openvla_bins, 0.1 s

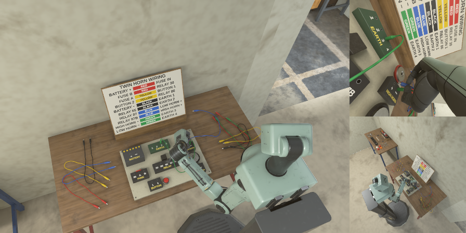R 77 149 1697, 52 24 82, -35 -82 46, 0, tips 23 43 128, 25 65 131, 8 54 76, -14 52 68. Base. Camera 1574, 3 -56 -83

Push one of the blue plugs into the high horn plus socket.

128 129 130 128 128 128 0 128 126 129 128 130 130 128 128 128 128 128 128 128 128 128
